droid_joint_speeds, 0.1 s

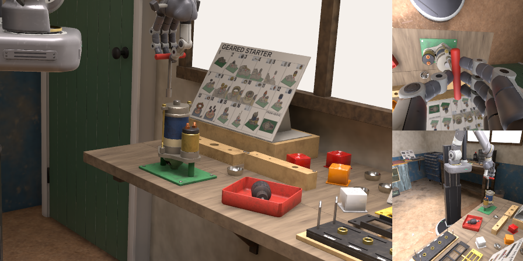R joints -27 15 -2 123 7 53 -125, 412 240 1161, -13 21 -97, -50 83 25, 10, tips 0 -19 176, 30 11 176, 0 14 178, -30 16 177. Torso joints 946. Base. Camera 200 -1597 1382, 15 96 -23, 99 -15 5

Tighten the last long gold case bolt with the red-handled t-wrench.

[0.05, 0.05, 0.09, -0.04, -0.11, 0.07, -0.43, 1.00, 0.000, 0.000, 0.000, 0.000, 0.000, 0.000, 0.000, 0.000, 0.000, 0.000, 0.000, 0.000, 0.000, 0.000, 0.000, 0.00]
